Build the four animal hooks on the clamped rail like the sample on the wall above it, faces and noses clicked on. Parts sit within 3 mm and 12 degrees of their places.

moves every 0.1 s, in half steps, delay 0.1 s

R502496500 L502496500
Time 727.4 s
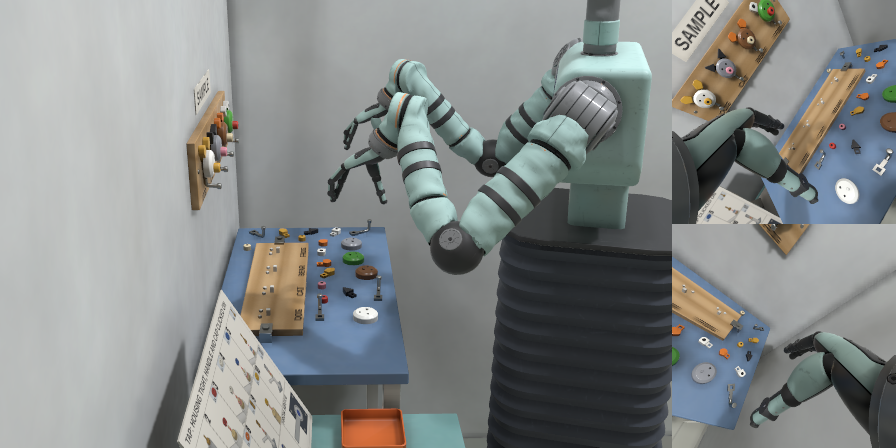C522 R521642729500600500404500527081t513490603i518589604m503590605e598646720 L514638626500600500596500473081t513510603i518411604m503410605e555638563

B504502505
B512506519
L498500498 B523511537
B532516551
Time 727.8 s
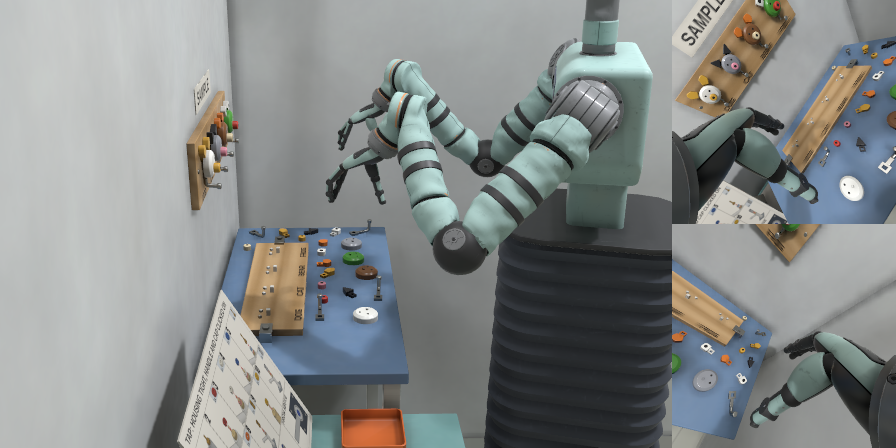C522 R515641724500600500403500523081t513490603i518589604m503590605e593646719 L513637621500600500597500477081t513510603i518411604m503410605e555638560

B538520559
R491502494 B539520561
B535518556
B528515546
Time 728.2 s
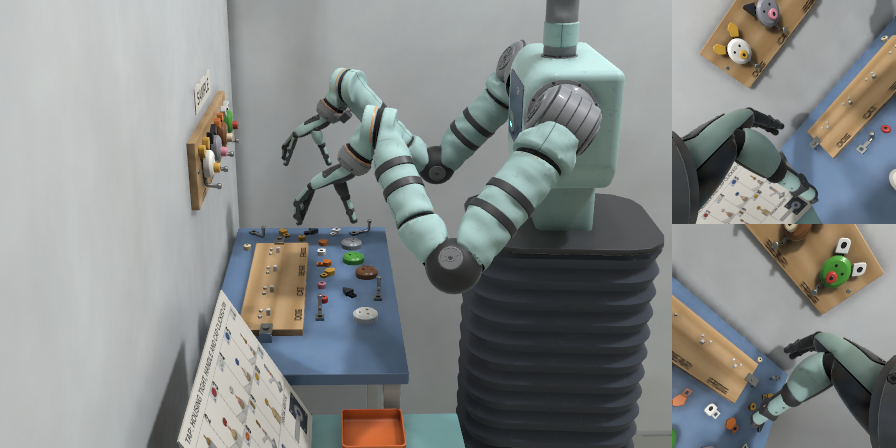C522 R481642697501600500400501505081t513490603i518589604m503590605e563646708 L497638595501600501600499495081t513510603i518411604m503410605e552638545

B519510530
B508504512
hold
hold
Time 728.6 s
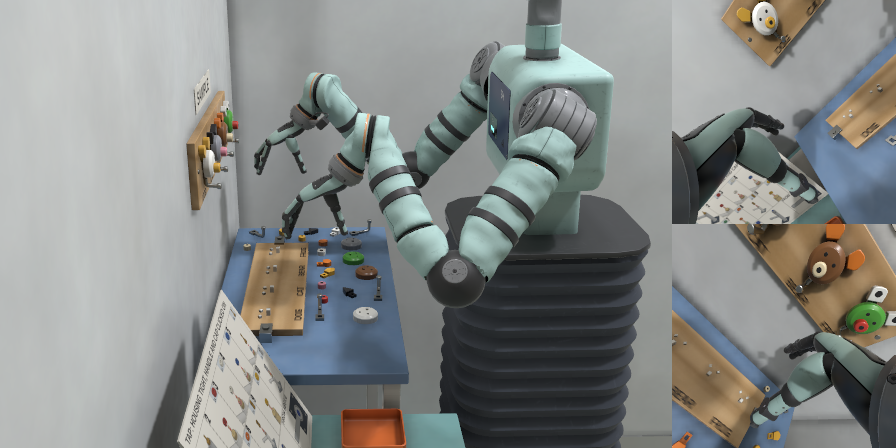C522 R472641684500600500400500498081t513490603i518589604m503590605e548647698 L495638583500600501600500502081t513510603i518411604m503410605e553638535

hold
hold
hold
hold
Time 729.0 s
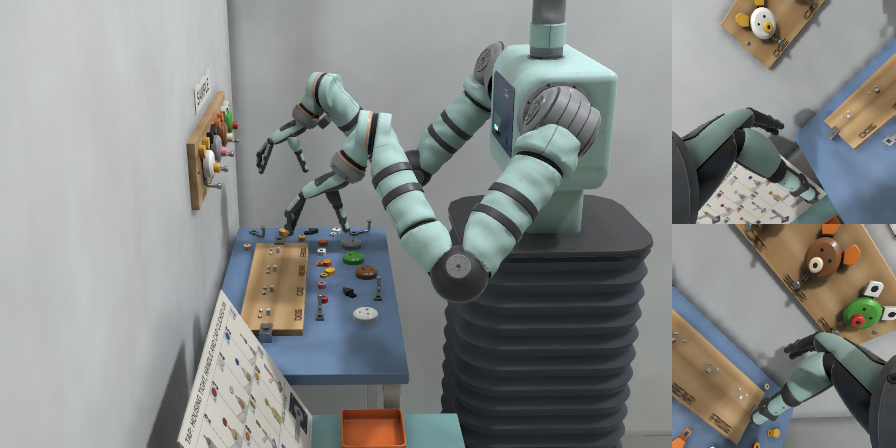C522 R472642685500600500400500498081t513490603i518589604m503590605e548646699 L495637585500600500600500502081t513510603i518411604m503410605e552638536

hold
hold
hold
hold
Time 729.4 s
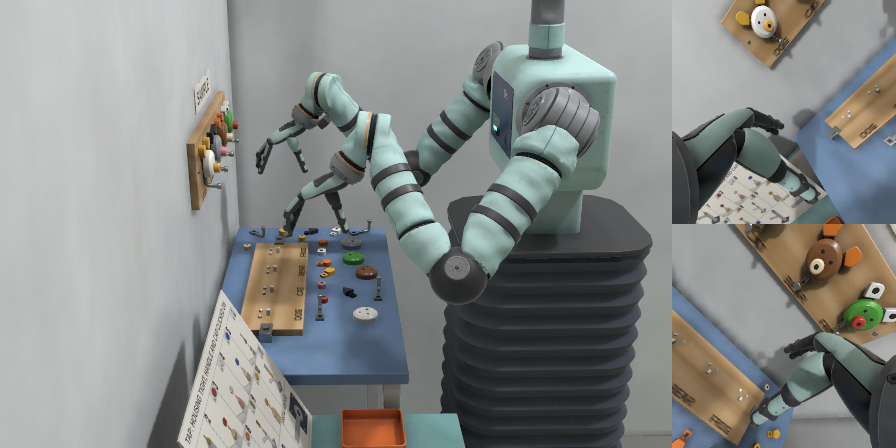C522 R472641685500600500400500498081t513490603i518589604m503590605e548646699 L495637584500600501600500502081t513510603i518411604m503410605e552638536

hold
Ri501500500m501500500
Ri502500500
Rm502500500
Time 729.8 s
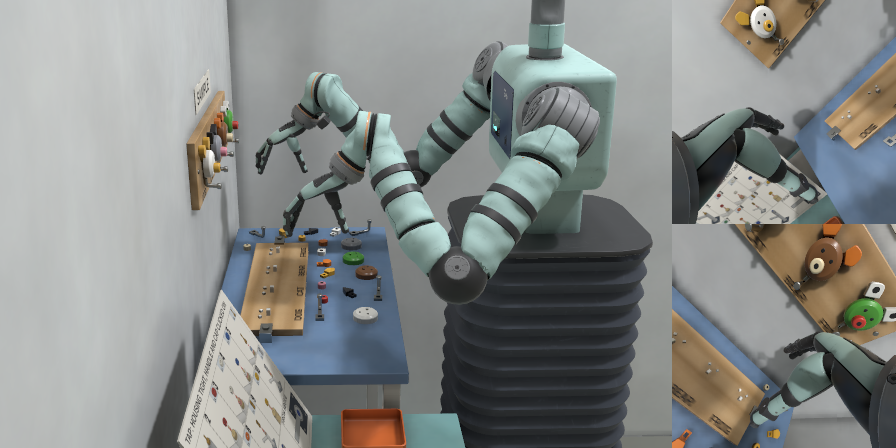C522 R472642685500600500400500498081t513490603i518589604m504590605e548646699 L495638584500600501600500502081t513510603i518411604m503410605e552638536

hold
hold
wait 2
R512504510500502500500t500503501i500494501m500497500e510504520
R525516522t500508501i500488501m500491500e525510542
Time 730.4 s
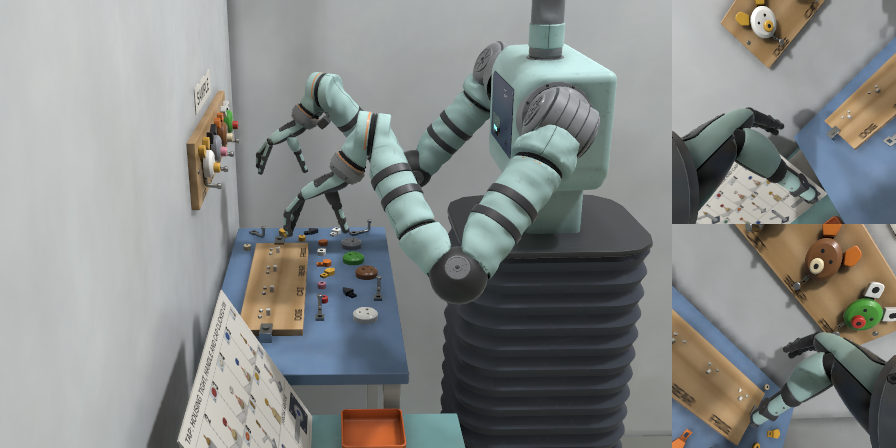C522 R472642685500600500400500498081t513490603i520589604m506590605e548646699 L495638585500600500600500502081t513510603i518411604m503410605e552638536

R543532542500504500500t500511501i500486501m500488500e548524545
R561546559500508500500t500512500i500489500m500488500e572534543
R571554567500510500500t500511500i500489500m500488500
R573556571500510500500t500511500i500489500m500488500
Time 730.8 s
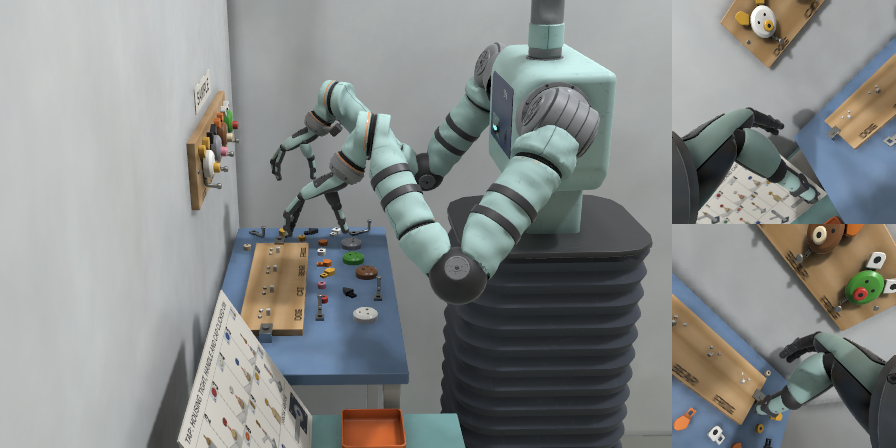C522 R480649693500600500400500502063t513501605i520574606m505578605e558651708 L495638585500600501600500502081t513510603i518411604m503410605e552638536

R573558571500508500500t500513500i500489500m500488500
R575560570500508498500t500511500i500495500m500488500
R575560570500510498500t500509500i500495500m500495500
R575558570500510500500t500503500m500496500
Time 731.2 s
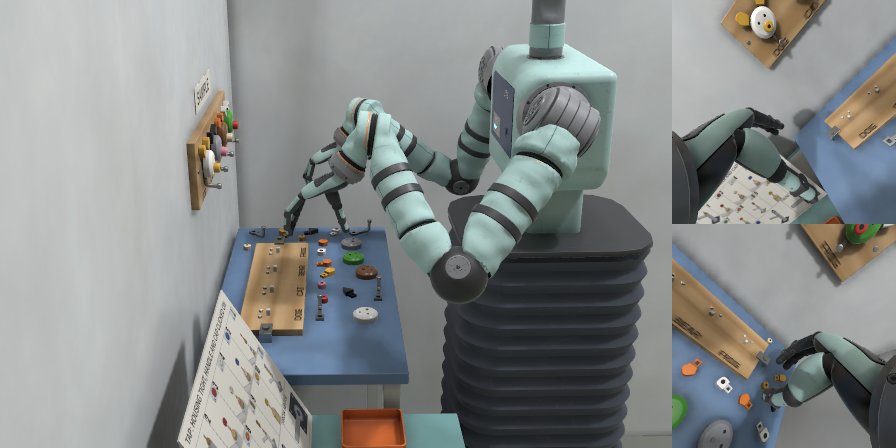C522 R497662709500600500400500509035t513515605i520562606m505563605e581657717 L495637585500600501600500502081t513510603i518411604m503410605e552638536

R573558571500510500500t500499500i500498500m500499500
R573558571500510500500t500505499i500496499m500495499
R571556567500508500500t500502500i500499500m500499500
R565550560502508500500e577488497
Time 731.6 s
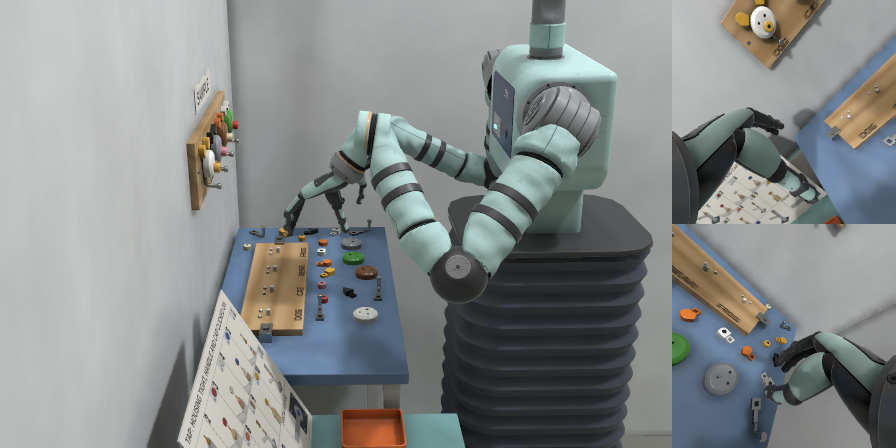C522 R512675725500600499401500516028t513518605i520558605m505559605e605656721 L495637585500600500600500502081t513510603i518411604m503410605e552638536

R550538545502506500500e554492493
R532522526500504500500
R515508513
R505500503
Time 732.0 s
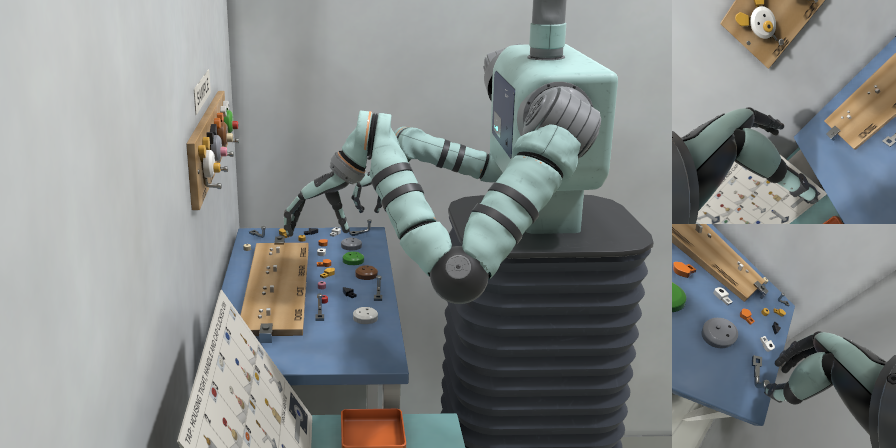C522 R523684735500600500402500520026t513520605i520558606m505558605e617654721 L495637585500600500600500502081t513510603i518411604m503410605e552638536

hold
hold
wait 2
R502494498
hold
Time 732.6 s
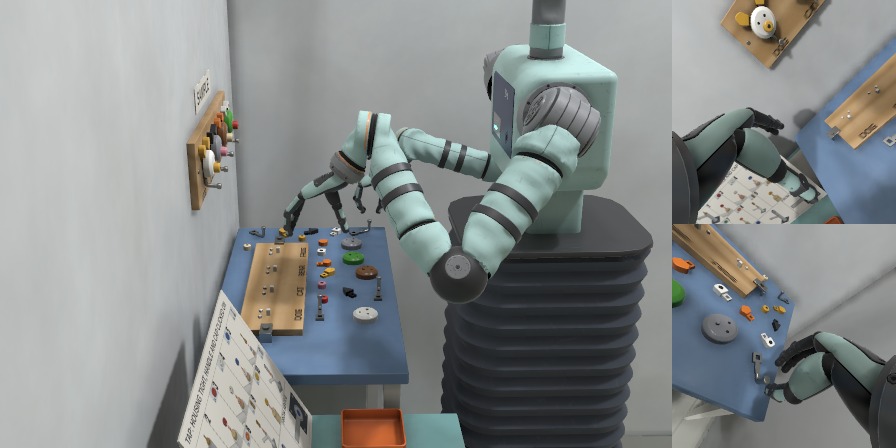C522 R524685735500600500402500521026t513520605i520558606m505558605e618654721 L495637585500600500600500502081t513510603i518411604m503410605e552638536

hold
R502496500
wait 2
R500516500t500505500i500494500m500495500
R498532500
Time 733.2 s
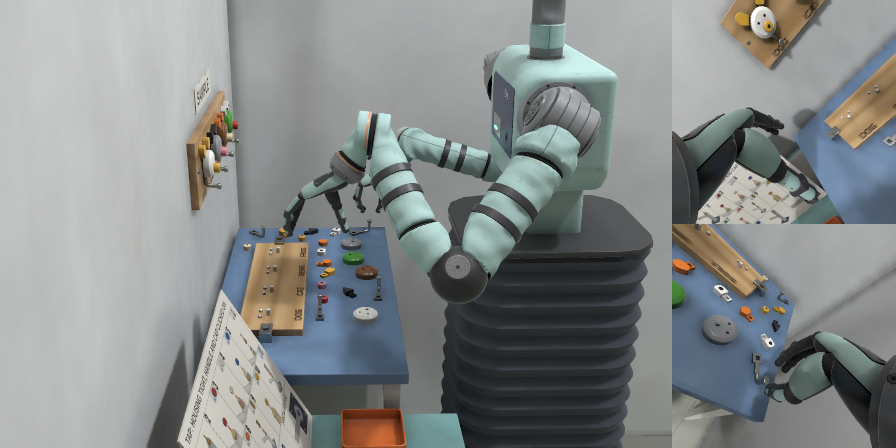C522 R524684735500600500402500521026t513520605i520558606m505558605e618654721 L495638585500600500600500502081t513510603i518411604m503410605e552638536

R500532498500498500500t500505500i500493500m500495500
R502522498t500505500i500495500m500495500
R502512500t500505500m500495500
R502504500t500502499i500497499m500499499
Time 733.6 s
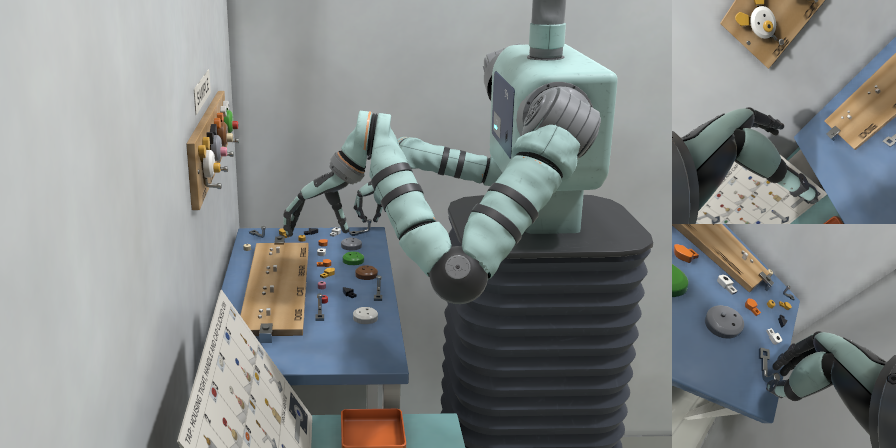C522 R523691735500600500402500520014t513526605i520551606m505552605e618655720 L495638585500600500600500502081t513510603i518411604m503410605e552638536

Rt500507498i500496499m500497499
Rt500502500i500499500m500499500
Rt500503499i500499499m500498499
Rt501508497i499496498m500496498
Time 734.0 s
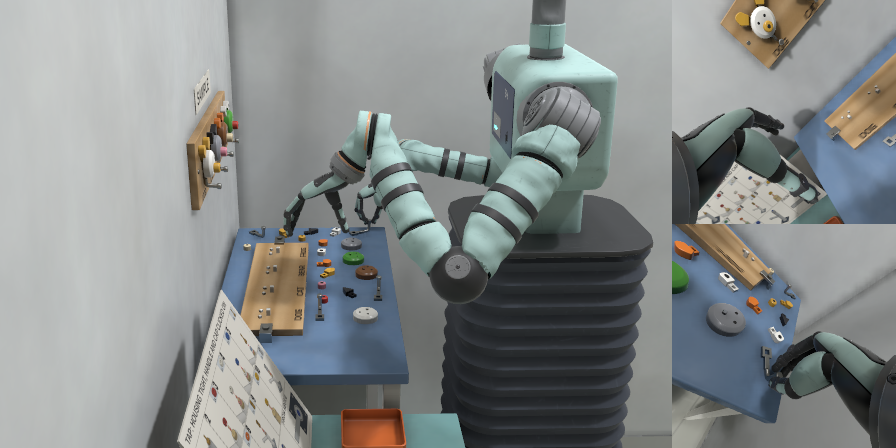C522 R523692735500600500402500520007t513530604i520548605m506550605e618655720 L495637585500600500600500502081t513510603i518411604m503410605e552638536

Rt499503500i499495498m499495497
hold
hold
Rt498503501i500499500m500497499
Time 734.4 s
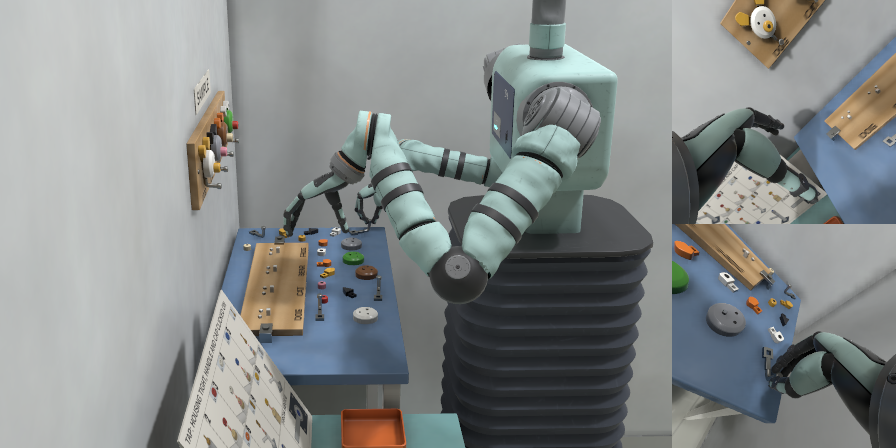C522 R523692735500600500402500520005t512529605i519545604m505548604e618655720 L495638585500600500600500502081t513510603i518411604m503410605e552638536

Rt498504500
Rt499507499
hold
hold
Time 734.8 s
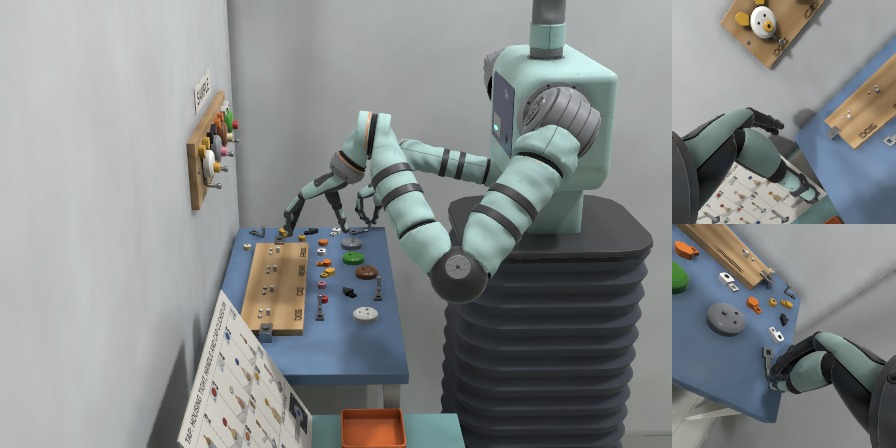C522 R523692735500600500402500520005t511529606i520545604m505548604e618655720 L495637585500600500600500502081t513510603i518411604m503410605e552638536

hold
hold
R502476500
R495454495500502502500
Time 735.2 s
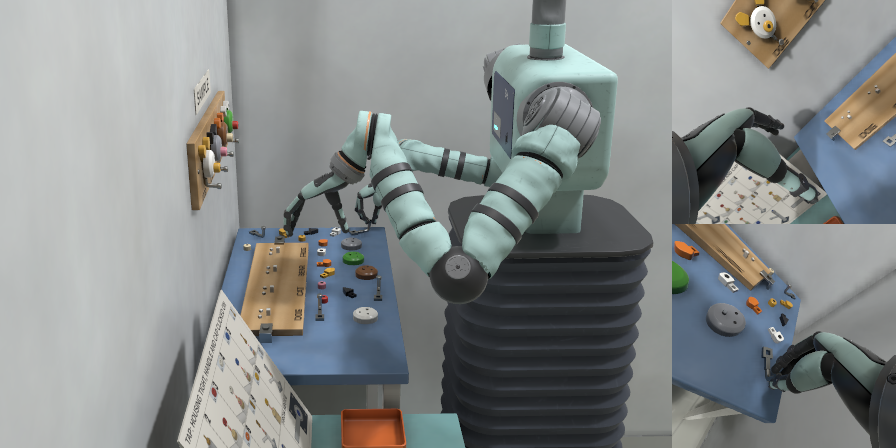C522 R523692735500600500402500520005t512530606i520545604m505548604e618655720 L495638585500600500600500502081t513510603i518411604m503410605e552638536

R467442468500508502500
R436444437500516500500
R414462417500520500500
R402482408500522500500
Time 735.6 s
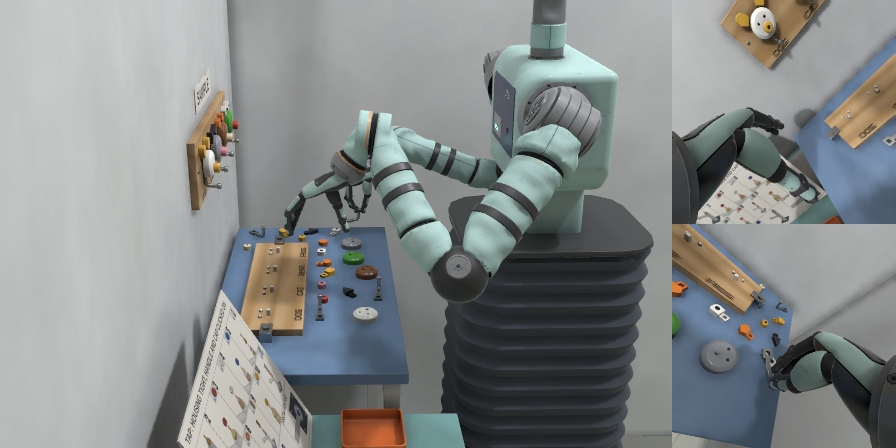C522 R514681726499600500404499528005t511530606i520545604m505549604e609658717 L495637585500600500600500502081t513510603i518411604m503410605e552638536

R399490404500524500500e387514445
R399492404500524500500e391496475
R404496407500522500500e391484487
R412498416500520502500e397478486
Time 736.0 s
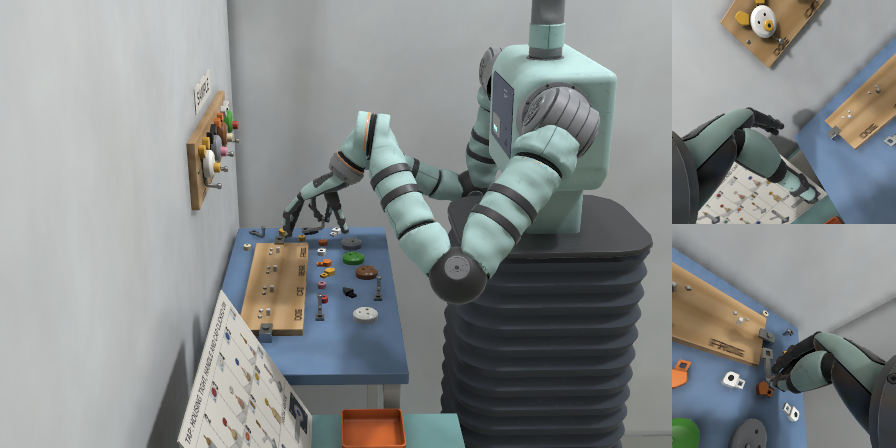C522 R491680705500600500411500545005t511530606i520545604m505549604e585661706 L495638584500600500600500502081t513510603i518411604m503410605e552638536

R434500436500516502500e423480483
R459504459498510502500e451486490
R482502479e477492498
Re492496502
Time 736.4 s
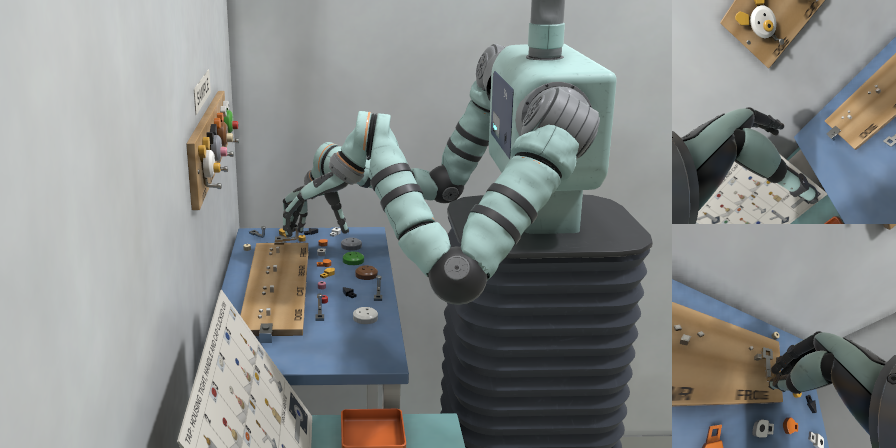C522 R478681693500600500416500554005t511530606i520545604m505549604e567657703 L495638584500600500600500502081t513510603i518411604m503410605e552638536

hold
hold
hold
hold
R502498502
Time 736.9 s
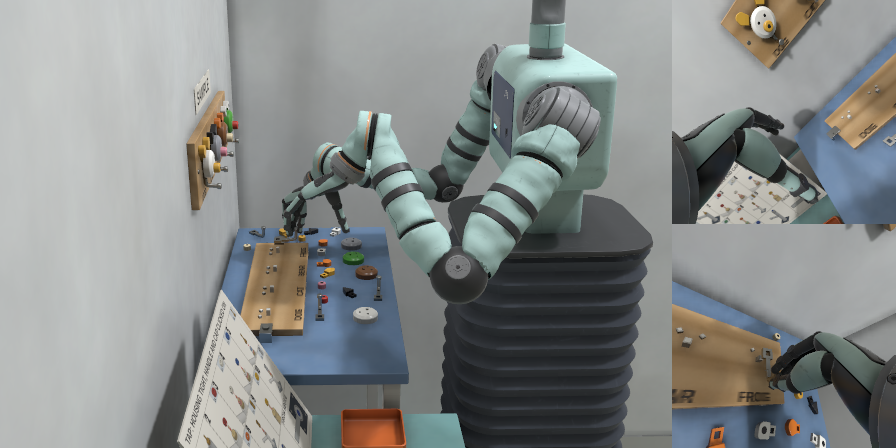C522 R478681693499600500416500554005t511530606i520545604m505549604e567656703 L495637585500600500600500502081t513510603i518411604m503410605e552638536

R502500502
R502498502500502500500
hold
hold
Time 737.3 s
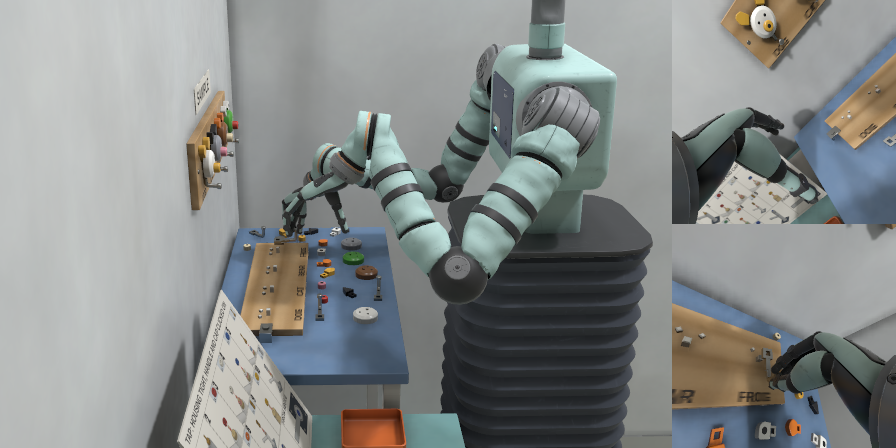C522 R478681693499600500416500554005t511530606i520545604m505549604e567657703 L495638585500600500600500502081t513510603i518411604m503410605e552638536

hold
R498500500497502495500e486494501
R496500501493504487500e475490499
R496500501493506485500
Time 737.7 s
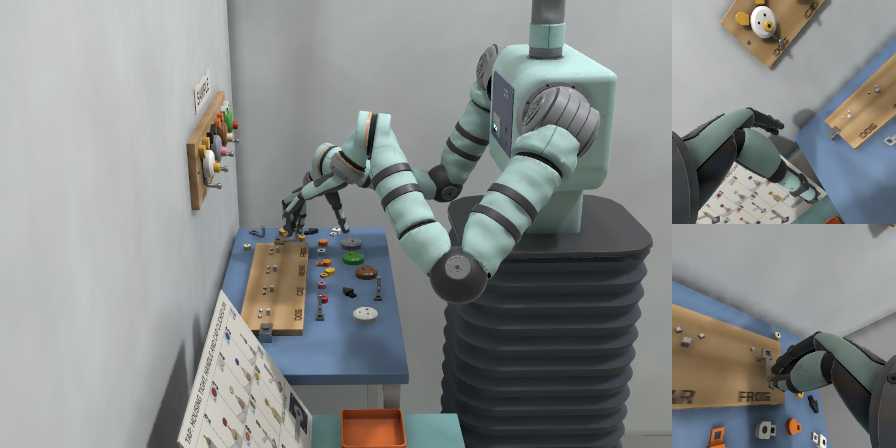C522 R478681693501600499417502555005t511530606i520545604m505549604e566656703 L495638585500600500600500502081t513510603i518411604m503410605e552638536

R496500501493504487500e475490497
R498500500496502493500
R502502502
R502506500
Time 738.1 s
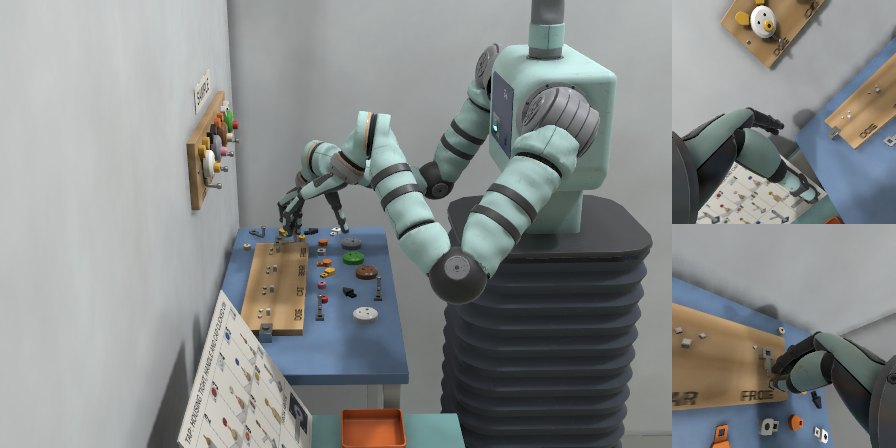C522 R477682693510599494419512557005t511530606i520545604m505549604e561654702 L495638585500600501600500502081t513510603i518411604m503410605e552638536

R502510500
R502508502
R502504502498500500500
hold
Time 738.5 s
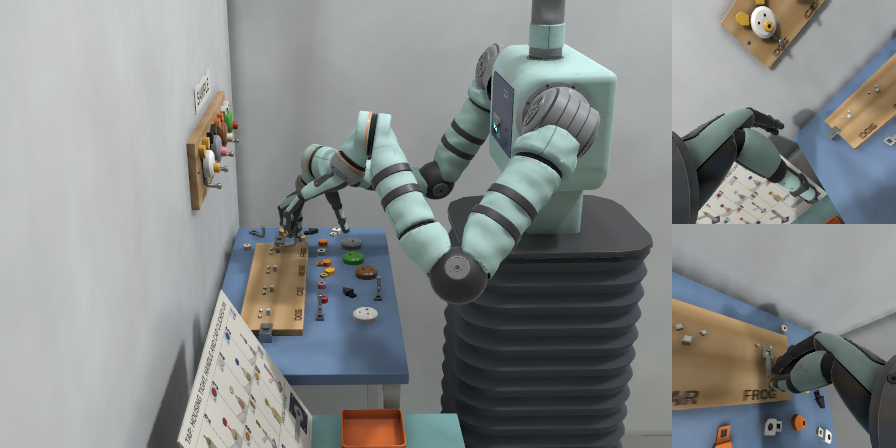C522 R477684693510599494419512557005t511530606i520545604m505549604e562654703 L495637585500600500600500502081t513510603i518411604m503410605e552638536

R502498500
hold
hold
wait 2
R506510501504500509500t499500499m500498499
